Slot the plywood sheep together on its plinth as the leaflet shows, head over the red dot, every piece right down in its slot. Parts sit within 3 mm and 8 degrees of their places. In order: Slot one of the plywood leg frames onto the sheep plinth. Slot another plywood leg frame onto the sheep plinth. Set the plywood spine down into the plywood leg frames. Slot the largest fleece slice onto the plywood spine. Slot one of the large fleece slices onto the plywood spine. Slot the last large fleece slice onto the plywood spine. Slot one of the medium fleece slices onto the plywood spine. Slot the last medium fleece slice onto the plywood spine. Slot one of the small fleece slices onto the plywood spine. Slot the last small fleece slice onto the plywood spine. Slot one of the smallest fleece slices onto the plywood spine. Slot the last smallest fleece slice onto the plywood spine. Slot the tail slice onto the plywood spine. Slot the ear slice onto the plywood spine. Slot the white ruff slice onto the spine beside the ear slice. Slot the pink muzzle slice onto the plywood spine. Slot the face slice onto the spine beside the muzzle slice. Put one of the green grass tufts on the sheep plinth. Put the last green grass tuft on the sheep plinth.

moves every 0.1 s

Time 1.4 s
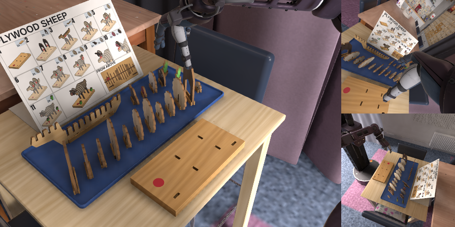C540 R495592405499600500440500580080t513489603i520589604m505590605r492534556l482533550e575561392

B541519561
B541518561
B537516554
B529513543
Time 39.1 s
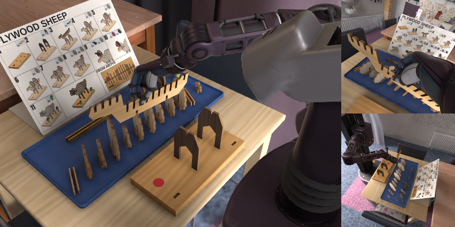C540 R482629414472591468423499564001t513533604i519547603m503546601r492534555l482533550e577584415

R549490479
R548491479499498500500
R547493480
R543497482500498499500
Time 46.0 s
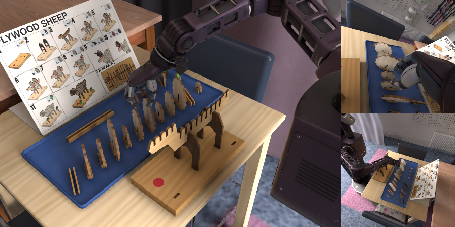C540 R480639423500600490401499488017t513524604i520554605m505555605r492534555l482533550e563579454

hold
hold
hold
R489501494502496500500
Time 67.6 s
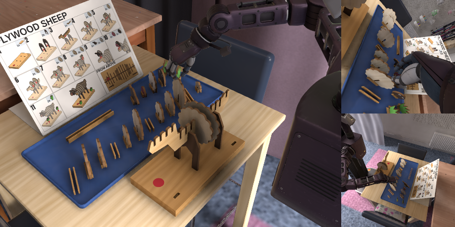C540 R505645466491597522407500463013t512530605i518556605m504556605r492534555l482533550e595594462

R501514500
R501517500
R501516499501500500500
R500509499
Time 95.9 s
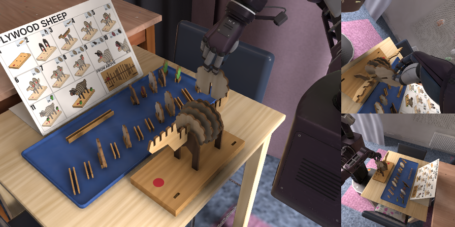C540 R524608417484597519439506421002t513534604i519549604m503548603r492534555l482533550e599580459

R500500500500502499500
R500501500499503498500
R500506499499502498500
R500511499
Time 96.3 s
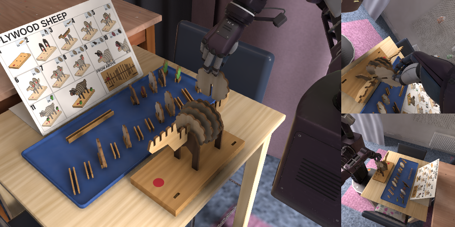C540 R524611418487597519437506423002t513534604i519549604m503548603r492534555l482533550e598581460

R500517499
R500522499
R499525499
R500525499
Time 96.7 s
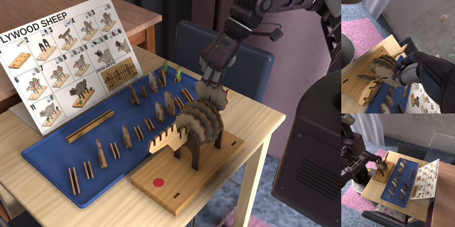C540 R524619418487597519437506423002t513534604i519549604m503548603r492534555l482533550e599585460

R500525499e504508501
R500525499500500501500
R500520499497500503500
R501516500493500506500
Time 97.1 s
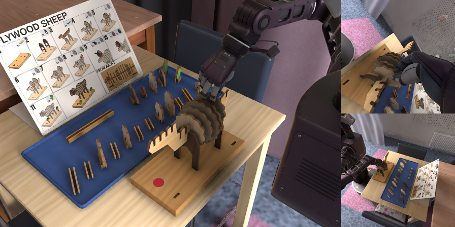C540 R524629417485598516437502423002t513534604i519549604m503548603r492534555l482533550e601589461

R501510501490500509500
R501506501487500511500
R502504501486500512500
R501504501486500512500
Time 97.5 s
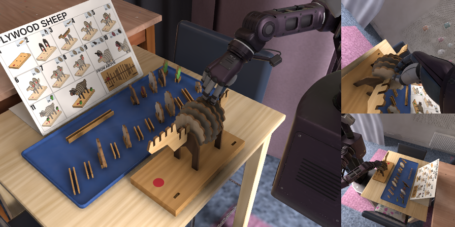C540 R524632418467594495439475425002t513534604i519549604m502549603r492534555l482533550e613598459

R501504501488500510500
R500504501492500508500
R500503500496500504500
hold
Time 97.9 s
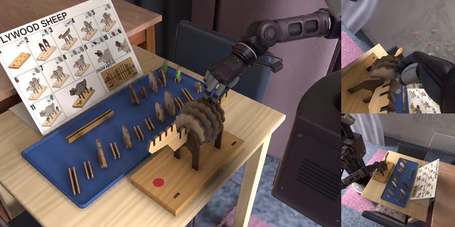C540 R524632418460591489441465427002t513535604i519549604m502550603r492534555l482533550e617601458

hold
Rt501495500i500499500m501498500
Rt503496500i500499500
Rt505496500i500499500
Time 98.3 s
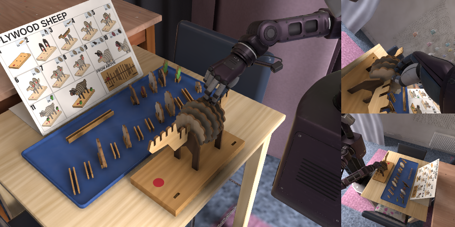C540 R524632418461591488441465427006t514531604i519549604m503549604r492534555l482533550e617601458

Rt505494500
Rt501494501i500500499
Rt497493501
Rt495493501
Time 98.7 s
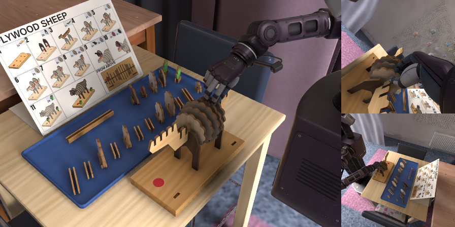C540 R524632418461591488441465427012t515525605i519549603m503549604r492534555l482533550e617601458

Ri500500501
Ri500500501
hold
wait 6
R499498499
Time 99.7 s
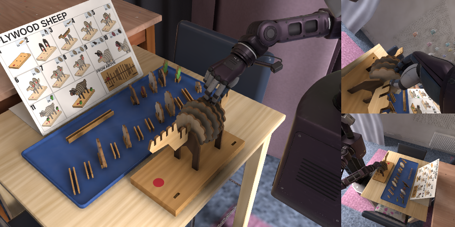C540 R524632418461591488441465427016t513521605i519549604m503549604r492534555l482533550e617601458

R501488499
R500477499
R489473498499502497500
R474478496497505494500t500501499i499498500
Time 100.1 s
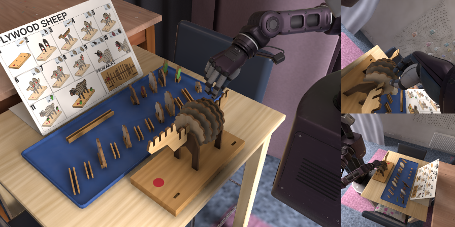C540 R523625418462592488440466428015t513521605i519549604m503548603r492534555l482533550e615598459

R458494495496507491500t500501500e452485511
R450510494496508489500i499498500
R446517493496508488500i499498500
R446519492496508488500i500498500
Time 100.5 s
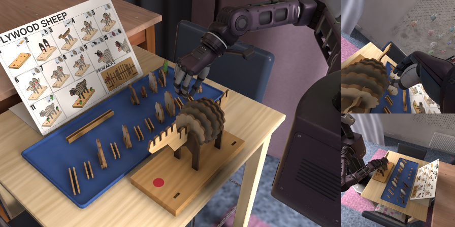C540 R504626416475596486428472437014t513521605i518547604m503548603r492534555l482533550e592593462

R446520492496509488500i500499500
R446520492496509489500
R446520493496509489500e444500486
R446520493496509489500e444501481
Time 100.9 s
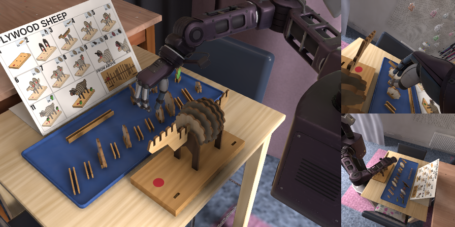C540 R483635413490598481417482447013t513521605i518546604m503548603r492534555l482533550e567593458

R446520493497509489500
R447520493496508489500
R448521493496508489500
R452523494497508490500
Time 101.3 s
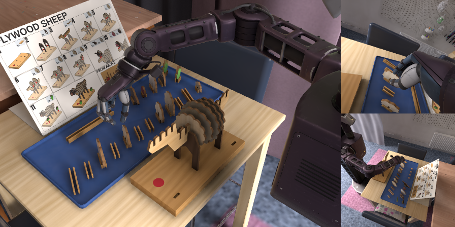C540 R461643410505597476409494458013t513521605i518546604m503548603r492534555l482533550e543598447

R465524495498506493500
R480523496499504496500
R492515498
hold
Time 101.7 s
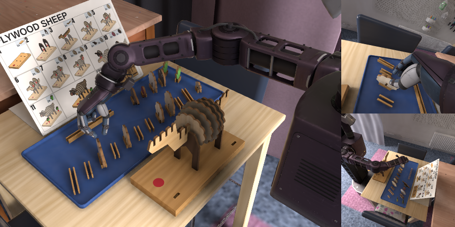C540 R451651408511596473407500464013t513521605i518546604m503548603r492534555l482533550e533604437

R500501500
hold
hold
Rt500503500i502508501m502506502
hold
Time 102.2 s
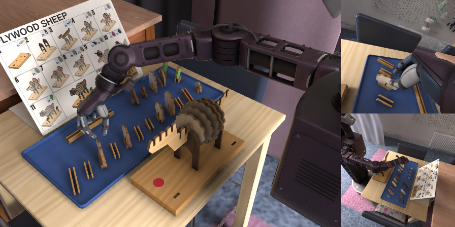C540 R451652408511596473407500464015t513523605i518549605m504551604r492534555l482533550e533604437

Ri502507501
R500500499
R500502499
R500505499
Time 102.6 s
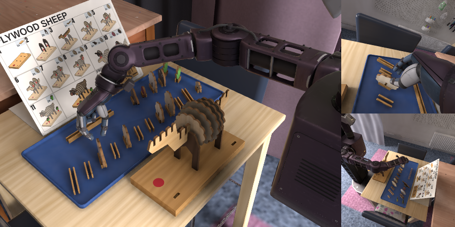C540 R451652408511596473407500464017t513524605i520554605m505554605r492534555l482533550e533604437

R500508500
R500511500
R500513499
R500513499
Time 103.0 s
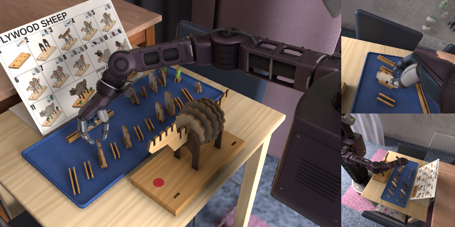C540 R451657409511596473407500464017t513524605i520554605m505554605r492534555l482533550e533607436

R501508499
R501503499
hold
hold
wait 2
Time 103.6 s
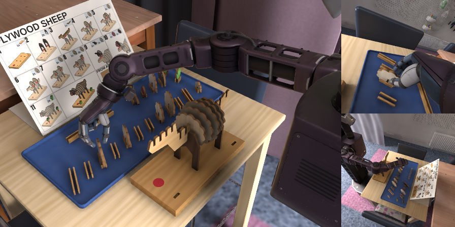C540 R451659409511596473407500464017t513524605i520554605m505554605r492534555l482533550e533609436

Re500496500
R501499498
hold
hold
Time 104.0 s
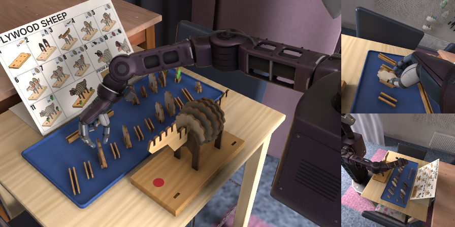C540 R451659408511596473407500464017t513524605i520554605m505554605r492534555l482533550e533608436

hold
Rt500508499i498496499m499495498
Ri498495499
Rt500508499
Rt501508498i500495498m499495498
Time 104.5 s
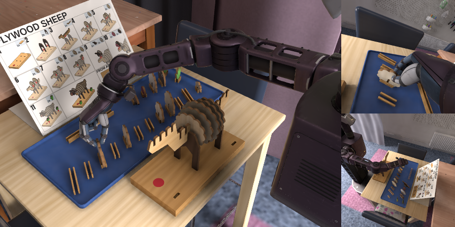C540 R451659409511596473407500464005t513532604i518550604m504550604r492534555l482533550e533608436

Rt501508498i500495498
Rt501509497m499496498
Rt501510497i499495498m500496498
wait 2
R500488499
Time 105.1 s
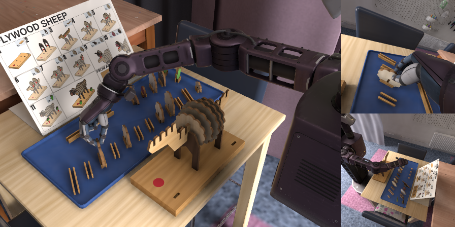C540 R451659408511596473407500464002t513534604i518548604m503548603r492534555l482533550e533608436

R501476499
R502463499
R506456498500498499500
R516454497500495499500e511470510
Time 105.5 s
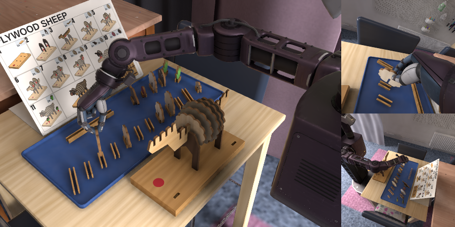C540 R452645408511596473407500463002t513534604i518548604m504548603r492534555l482533550e534600438

R527456495500492499500e517471515
R536461494501490499500
R541466493501488499500
R543469492500487498500
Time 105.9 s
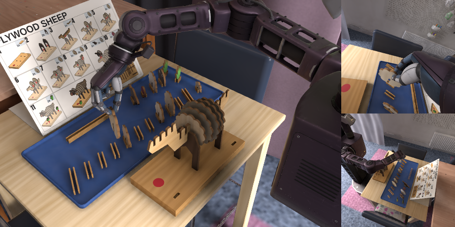C540 R465629406515596476413501451002t513534604i518548604m504548603r492534555l482533550e543589445

R543469492500487498500
R543469492501487498500
R544469492501487498500e524484511
R544470492500487498500e523483509
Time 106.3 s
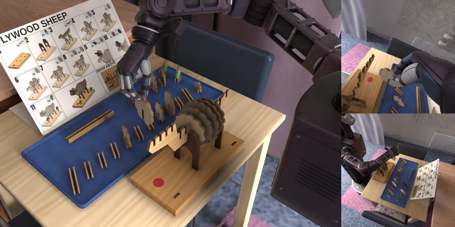C540 R484616404521596481423504436002t513534604i518548604m504548603r492534555l482533550e553583451

R543471492500487498500
R542480492501487498500
R539492492501488498500
R527507494500491499500
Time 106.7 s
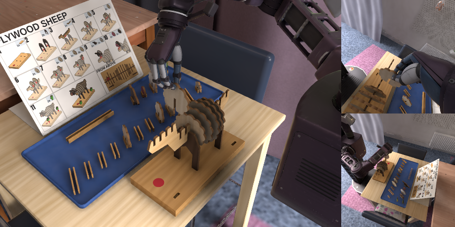C540 R503608401525596486437506423002t513534604i518548604m504548603r492534555l482533550e563580455

R513517496
R503515498
R500506499500499499500
hold
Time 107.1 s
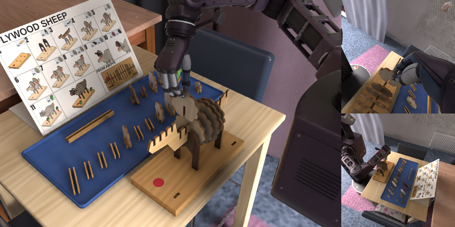C540 R504613401526596486439506421002t513534604i518548604m504548603r492534555l482533550e563583455

hold
R500500499497499500500
R500502500495498500500
R500506500496498500500
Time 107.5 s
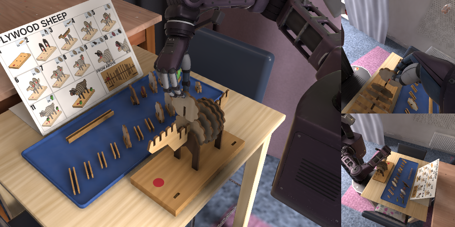C540 R504613401527595483440503420002t513534604i518548604m504548603r492534555l482533550e563584456

R500511499e500505501
R500517498e502506502
R501522498e501509502
R501524499
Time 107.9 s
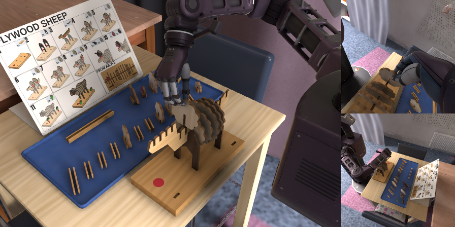C540 R505621401527595482441502419002t513534604i518548604m504548603r492534555l482533550e564589457

R500526499
R500525499501500500500
R500524499502500498500
R499518498506500494500
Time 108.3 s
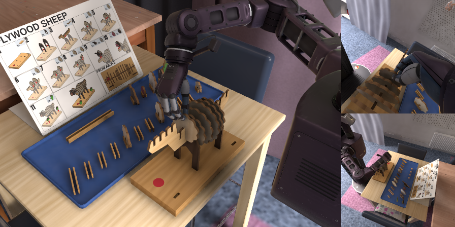C540 R505630401528595483441503419002t513534604i518548604m504548603r492534555l482533550e563593457

R498511497511500491500
R498506497512500491500
R499504497509500493500e487487492
R500503499505500496500
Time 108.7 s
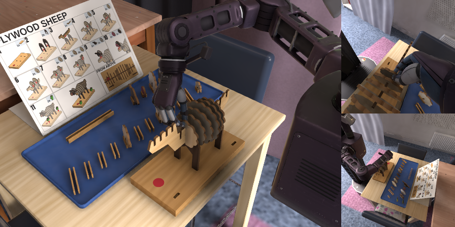C540 R504634401540592497443523421002t513533604i518548603m504547603r492534555l482533550e556588454

hold
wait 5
R500500498
hold
hold
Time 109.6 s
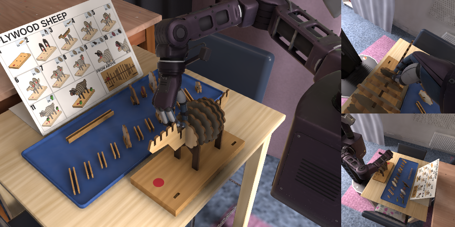C540 R504634401540591498443523421002t513533604i518548603m504547602r492534555l482533550e556588453

hold
Rt500498500i499502500m500502500
Rt500497500m501502500
Rt500496500i499502500m501502500
Ri499502500m501502500
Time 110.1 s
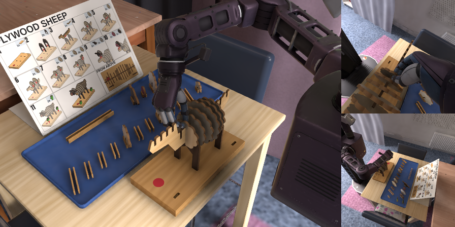C540 R504634401540591498443523421007t513530604i516550603m504550602r492534555l482533550e556588453

Rt500499500i500502500m500502500
Rt500501500m499502500
Rt500503500i501502500m499502500
Rt499502501i501502500m500502500
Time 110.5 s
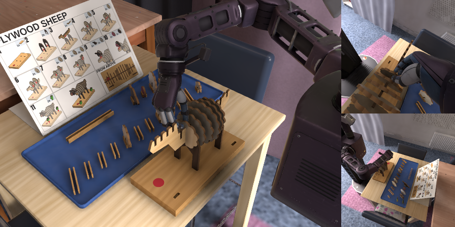C540 R504634401540591498443523421008t513531604i517552603m504552602r492534555l482533550e556588453

Rt500502500m500502500
Ri500502500m500502500
Ri500502500m500502500
Rt500499500i500502500m500502500
Rt500499500i500502500m500502500
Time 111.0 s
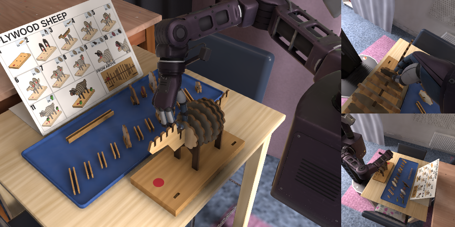C540 R504634401540591498443523421009t513533604i517554603m504555602r492534555l482533550e556588453

R499494498i500502500m500503500
R497483498e499483496
R496481506501502502500i500502500m500502500e505479498
R496490520504505506500i500502500
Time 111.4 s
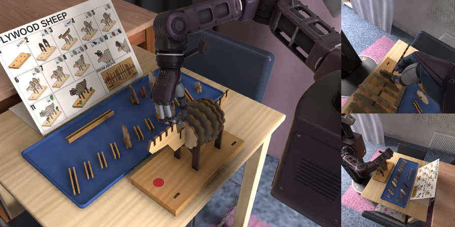C540 R503629402540592498442523422012t513532604i517556603m504557602r492534555l482533550e557583453

R496503533506508510500i500501501m500499501
R496512540507510511500t500499500i500498500m500498500
R497517541507511512500i500498500m500498500
R497519541507511512500i500498500m500499500
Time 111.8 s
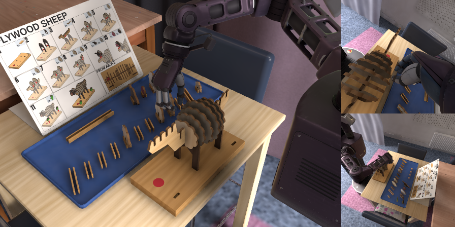C540 R501633418525597502429520433012t513531604i517556603m504556603r492534555l482533550e567585457

R497519541508510512500i500498500m500499500
R497519541508510512500m500499500
R497519541508511512500m500499501
R497519540508511512500i500500501
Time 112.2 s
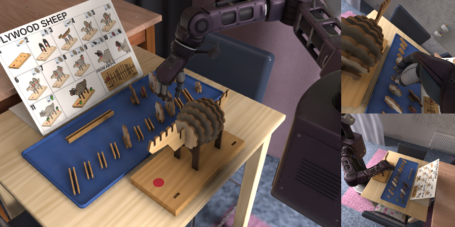C540 R499642436509599510417513446011t513531604i517554603m504555603r492534555l482533550e578590461

R497519540508510512500
R497519539508510512500m500501501
R497516534507509511500i500502501
R498513527505507508500
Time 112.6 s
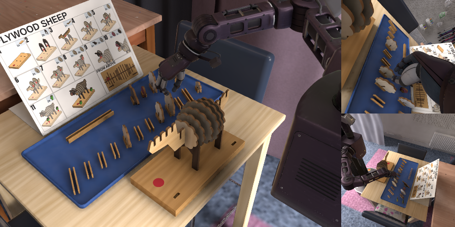C540 R498649452495598519409503460011t513531604i517555605m504556604r492534555l482533550e585595462

R499508517503505505500m500501501
R499503507502502503500
hold
hold
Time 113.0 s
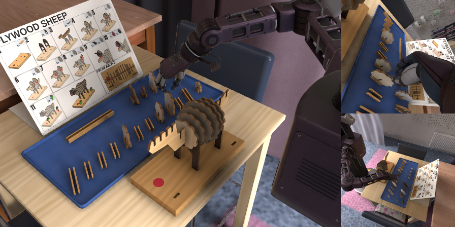C540 R497652457491597523407500463013t513531604i517556605m504557605r492534555l482533550e587597462

hold
R500507499t500493500i502498500m501498500
R500515499500501500500
R500518498i502499500m501498500
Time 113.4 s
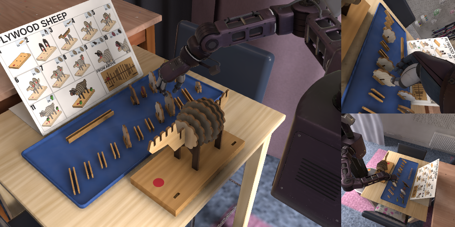C540 R497656457491597522407500464016t513526604i519555605m505555605r492534555l482533550e587599462

R500515498e498505500
R500509499i501500500e498502500
Re499500501
hold
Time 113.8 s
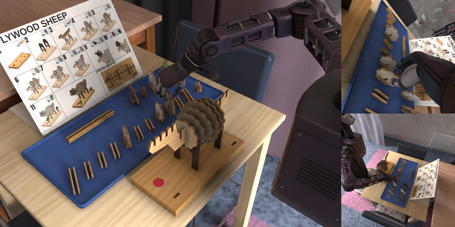C540 R497659457491597522407500464017t513524604i520555605m505554605r492534555l482533550e586600462

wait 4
R500499499
hold
hold
Rt499504500i498498500m499496498
Rt499505500i498495499m499495498
Rt500505500
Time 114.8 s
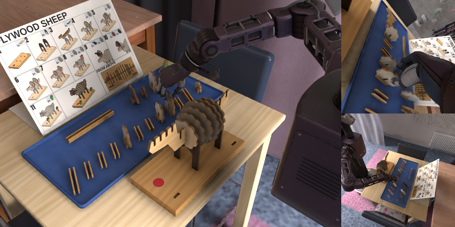C540 R497659457491597523407500464011t512528604i518552605m504551604r492534555l482533550e586600462

Rt501506499i499495499m499495498
Rt501507499i500495499m500496498
Rt501507499i500495499m500496498
Rt501507499i500495499m500496498
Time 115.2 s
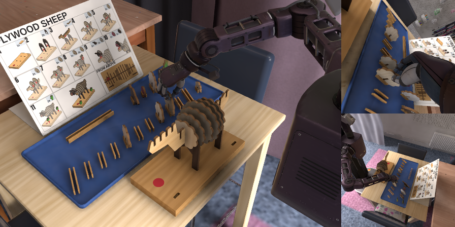C540 R497659457491597522407500464003t513532604i518547604m504548602r492534555l482533550e586600462

Rt501509497i499495498
Rt501510497m500496498
hold
Rt502509497
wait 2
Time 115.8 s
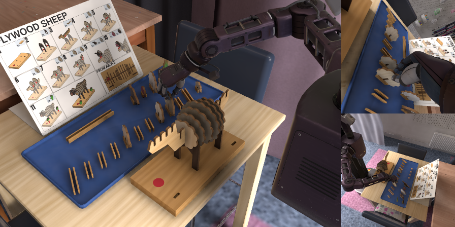C540 R497659457491597523407500464002t513533604i518547604m503547602r492534555l482533550e586600462

R500487499
R502474497500499500500
R509464488501495499500
R518461477501491499500
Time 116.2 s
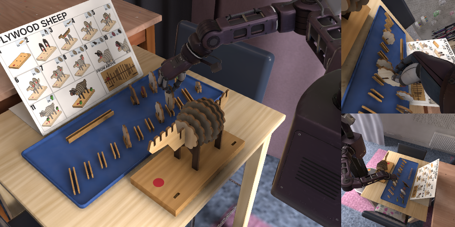C540 R500648454491597523408501460002t513533604i518548604m504547602r492534555l482533550e591594462

R524459470501488499500
R526460467501486498500
R527461466501485498500e519481496
R527461466500486498500
